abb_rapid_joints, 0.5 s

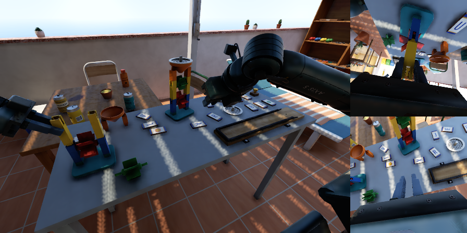R joints 88 74 -62 132 -108 89 58, 439 -291 224, 65 -3 -76, -5 -100 0, 17. L joints 70 38 -46 76 -74 89 126, 552 148 174, 1 -73 -68, 100 2 0, 25. Torso joints 336. Base. Head -23 34. Camera 111 -34 442, 76 -32 -56, -39 -92 0
T_ROB_R: MoveAbsJ [88.2,74.2,-62.4,132.5,-108.0,88.7,58.2], vmax, fine, tool0;
T_ROB_R: g_MoveTo 17.3;
T_ROB_L: MoveAbsJ [70.1,37.6,-46.2,75.7,-74.5,88.9,126.2], vmax, fine, tool0;
T_ROB_L: g_MoveTo 25.3;
Set_torso [336.1];
Set_base [0.0,0.0,0.0];
Set_head [-23.0,34.3];

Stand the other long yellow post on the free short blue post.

T_ROB_L: MoveAbsJ [69.4,37.8,-46.4,75.9,-74.6,88.3,125.8], vmax, fine, tool0;
T_ROB_L: g_MoveTo 0.7;
Set_base [0.1,0.0,0.0];
